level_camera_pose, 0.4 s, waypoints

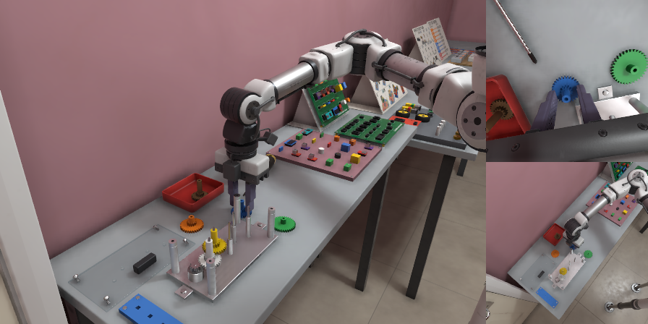R 0 448 699, 1 100 0, 81 -1 -59, 32. Base. Camera 1275, 0 44 90, 100 -1 0
R500612425501600500581499441032 B500500500

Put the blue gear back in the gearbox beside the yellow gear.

R500612425501600500581499442000
